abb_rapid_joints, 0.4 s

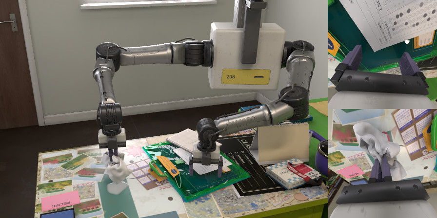R joints 102 75 -123 93 92 -69 6, 464 -529 863, -1 0 -100, -18 98 0, 4. L joints 77 -13 -104 69 82 -76 80, 451 -187 797, 0 1 -100, 7 100 1, 94. Torso joints 285. Base. Camera 1556 -291 1549, -91 -4 -41, -5 100 0
T_ROB_R: MoveAbsJ [102.1,74.7,-122.6,93.0,92.4,-69.3,6.4], vmax, fine, tool0;
T_ROB_R: g_MoveTo 4.4;
T_ROB_L: MoveAbsJ [77.5,-12.9,-104.2,68.8,82.4,-75.5,80.4], vmax, fine, tool0;
T_ROB_L: g_MoveTo 94.0;
Set_torso [284.6];
Set_base [0.0,0.0,0.0];

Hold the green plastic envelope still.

T_ROB_R: g_MoveTo 3.8;
Set_base [-0.2,-0.1,0.0];
